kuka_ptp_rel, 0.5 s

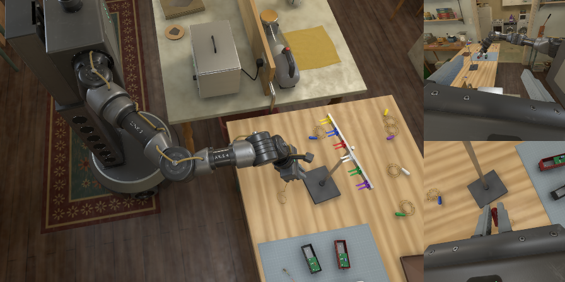R joints 76 63 -62 66 -65 -24 -84, 663 -643 184, 56 -22 -80, -28 -96 7, 12. L joints 80 49 -33 118 -47 30 -93, 454 121 539, 3 -99 -11, -96 0 -28, 110. Torso joints 720. Base. Camera 291 -953 1263, 9 42 -90, 97 -25 -2

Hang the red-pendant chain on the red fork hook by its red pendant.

R: PTP_REL {A1 5.75, A2 5.69, A3 5.83, A4 10.03, A5 -1.19, A6 2.83, A7 -0.91}
R: GRIP(0.1)
